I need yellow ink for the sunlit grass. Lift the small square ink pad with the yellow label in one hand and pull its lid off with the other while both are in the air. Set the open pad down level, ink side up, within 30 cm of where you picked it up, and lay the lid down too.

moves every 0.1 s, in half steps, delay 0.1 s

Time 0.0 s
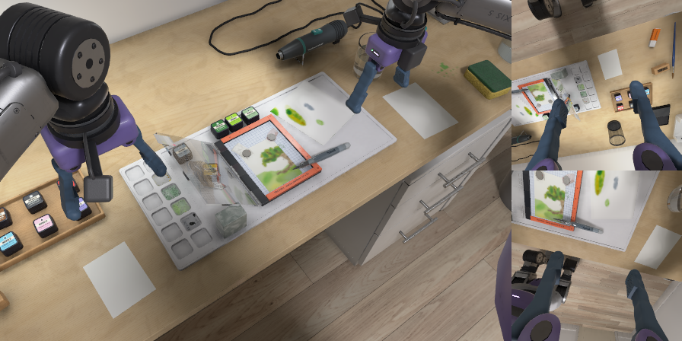C556 R560636385500600500582500557100e635592358 L462617322500600500418500443100e437573247

hold
R500506500 L500506500
R500518500e500518500 L500518500e500518500
R500534500e500534500 L500534500e500534500
R500546500e500544500 L498546500e500544500
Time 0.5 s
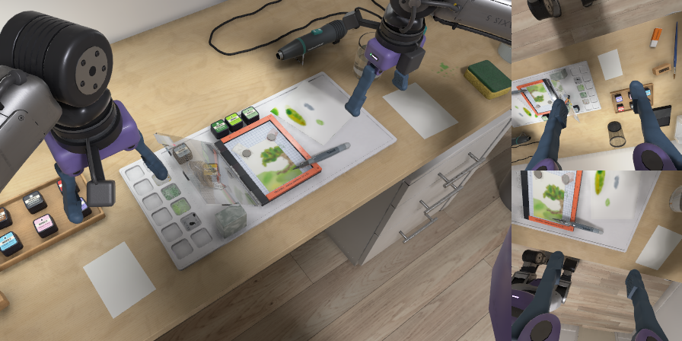C556 R561639385500600500582500557100e635593358 L462621322500600500418500443100e437574247

R500552502e500546500 L500552500e498548500
R500546500e500542500 L500546500e500544500
R500542500e500542500 L500540500e500540500
R500538500e500540500 L500538500e500540500
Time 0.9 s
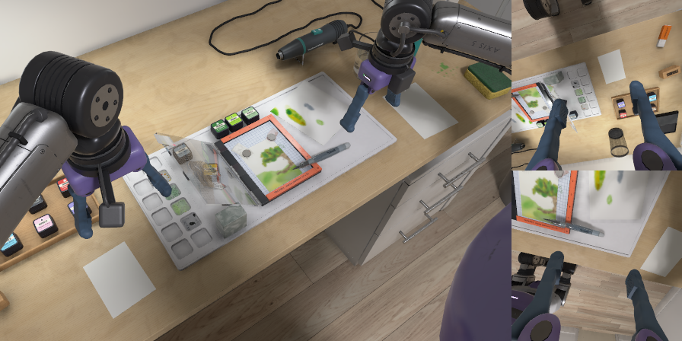C556 R560650385500600500582500557100e635603358 L462631322500600500418500443100e437584247

R500534500e500538500 L500534500e500538500
R500524500e500532500 L500524500e502530500
hold
hold
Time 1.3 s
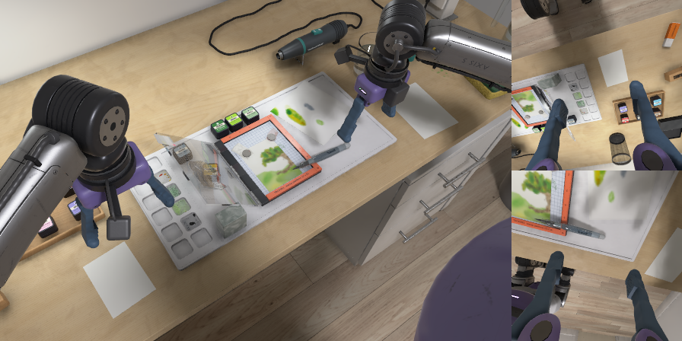C556 R560656385500600500582500557100e635612358 L462638322500600500418500443100e437592247

hold
hold
hold
L498502502499496496500
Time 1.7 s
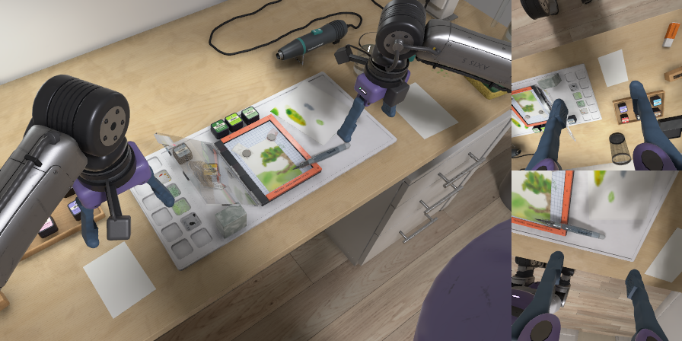C556 R560656385500600500582500557100e635612358 L462637322500600500418500443100e437592247

L497504504499492492500
L495508507498486486500
L491508509497482479500
L489510511495478475500
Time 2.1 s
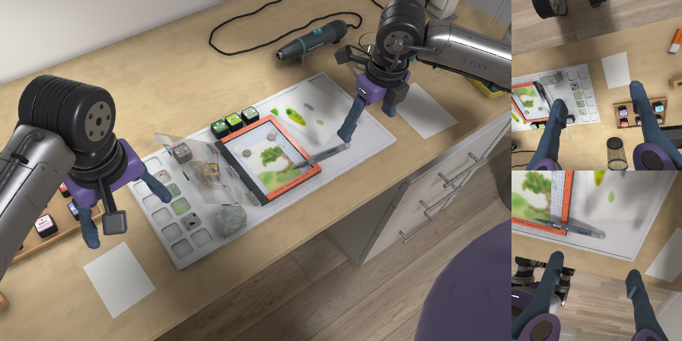C556 R560656385500600500582500557100e635612358 L461638323508600499423506437100e437594247

L488512513495474473500
L490512513495474473500
L488510513495474473500
L488510515495474473500
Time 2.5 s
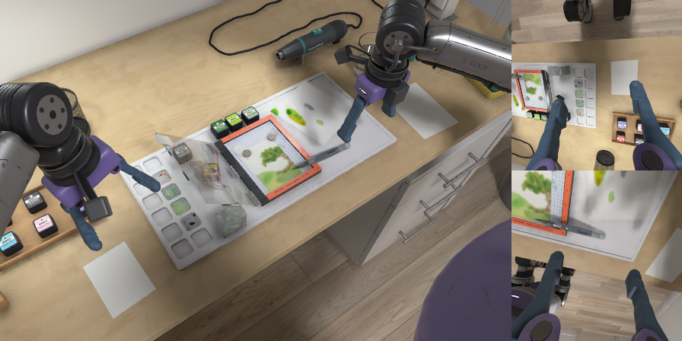C556 R560656385500600500582500557100e635612358 L459641326529596499439517423100e436599248

L488512515495474473460
L490512515495474473460
L488510513495474473460
L488510515495474473475
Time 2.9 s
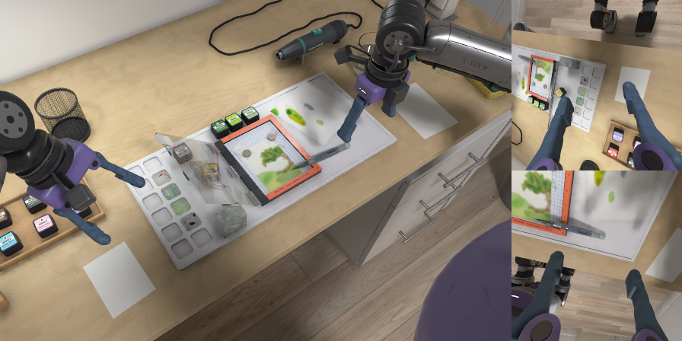C556 R560656385500600500582500557100e635612358 L456643329548588503460525412068e435605248

L488510515495474473500
L488510515495474473500
L488510515495474473500
L493514519495474473500
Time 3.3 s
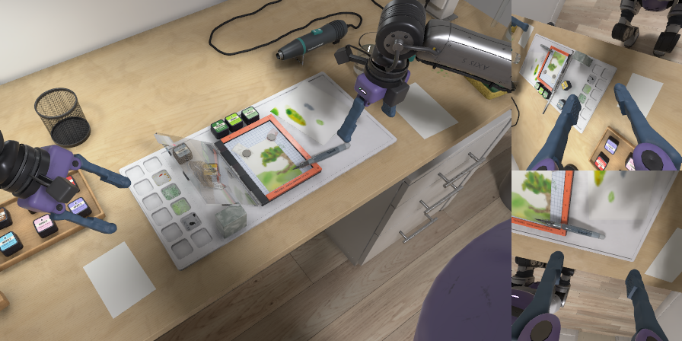C556 R560656385500600500582500557100e635612358 L454645332564576511484527405056e435611248

L503518527495474473500e502524502
L514524534495474473500
L521530539495474473500
L528534544496474471500
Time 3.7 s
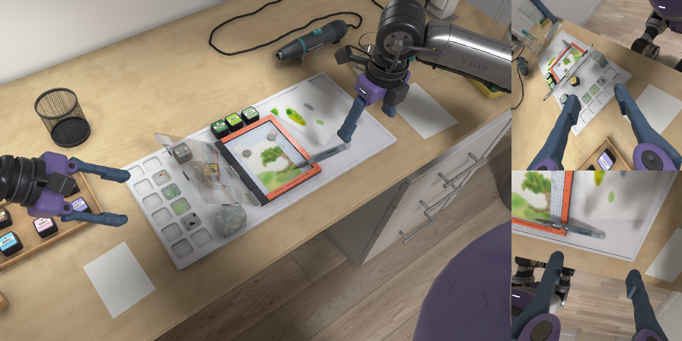C556 R560656385500600500582500557100e635612358 L455650339575562522509524403056e435617249

L532538547496474471500
L532538549495474473500
L532538549495474473500
L532536549495474473500
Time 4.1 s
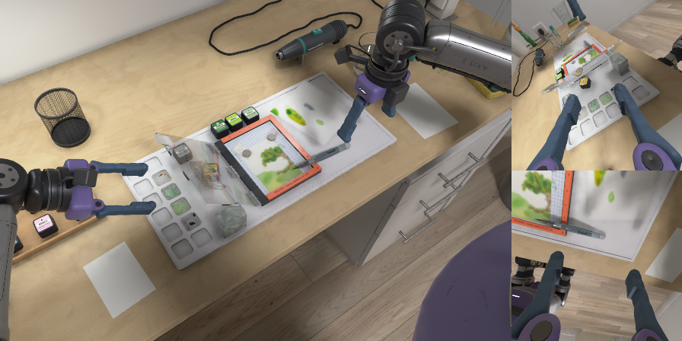C556 R560656385500600500582500557100e635612358 L462658349581547536532516407056e439627252

L530536546495474473500
L528534544497474475500e522552505
L527532540497478479500e528554504
L518522529498484484500
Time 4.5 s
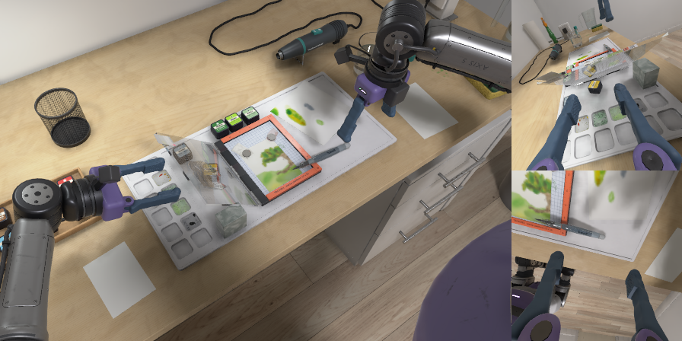C556 R560656385500600500582500557100e635612358 L469666359581532550551504414056e444638254

L510514515499490490500
L503506506
L501502504500498498500
hold
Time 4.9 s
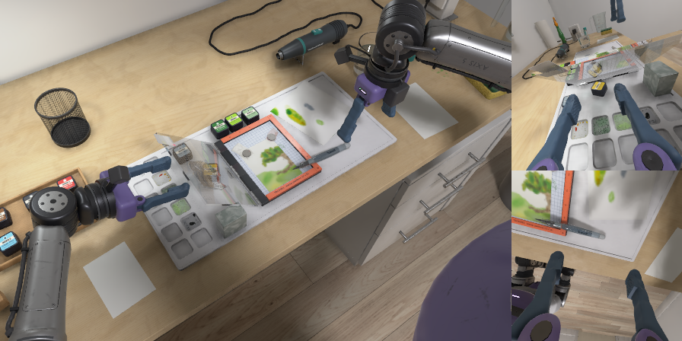C556 R560656385500600500582500557100e635612358 L471668362579527554557500418056e447643255

hold
hold
L508506503
L515512510500500502500
L524522519
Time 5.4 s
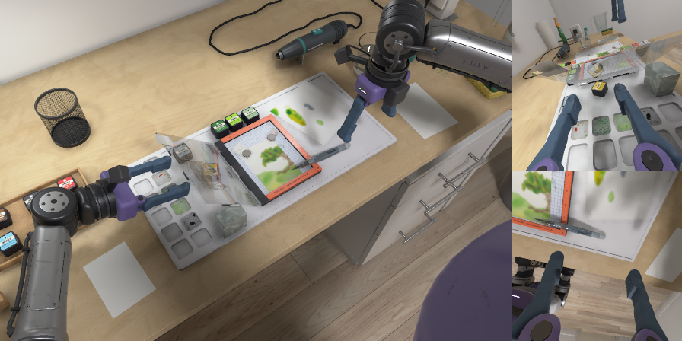C556 R560656385500600500582500557100e635612358 L471669363579527555557500418056e447644256

L531526524
L535526525498500500500
L533522525
L529516522
